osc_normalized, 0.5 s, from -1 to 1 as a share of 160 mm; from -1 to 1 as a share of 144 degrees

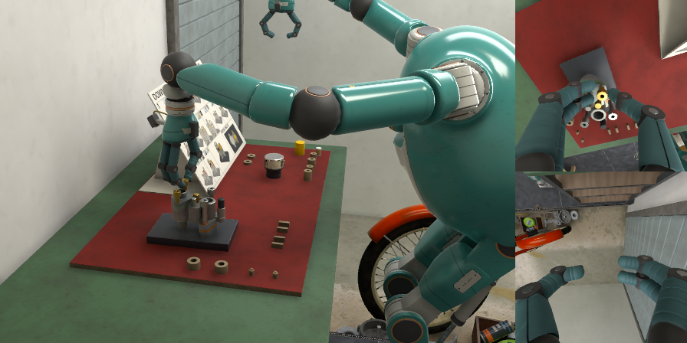R 540 -526 297, 1 0 -100, 100 1 1, 42, tips 0 -30 129, 12 29 130, -12 29 130. L 615 343 133, 0 -1 -100, -37 -93 1, 18, tips 0 18 145, 12 -16 146, -12 -17 146. Base. Camera 262 1387 610, 16 -91 -39, -98 -19 2

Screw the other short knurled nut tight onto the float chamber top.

[0.000, 0.000, 0.000, 0.000, 0.000, 0.000, 0.33, 0.000, 0.000, 0.000, 0.000, 0.000, 0.000, 0.000, 0.000, 0.000, -0.003, 0.033, -0.001, -0.002, 0.003, 0.418, 0.69, 0.000, 0.011, 0.001, 0.000, -0.009, 0.002, 0.000, 0.000, 0.000, 0.000, 0.000, 0.000]
